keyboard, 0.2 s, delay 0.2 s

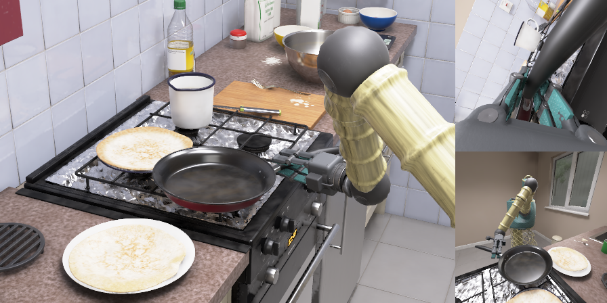R 144 823 1585, -75 11 65, 20 98 7, 22. Camera 904, 0 45 89, 100 -1 0

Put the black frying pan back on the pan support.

> x22
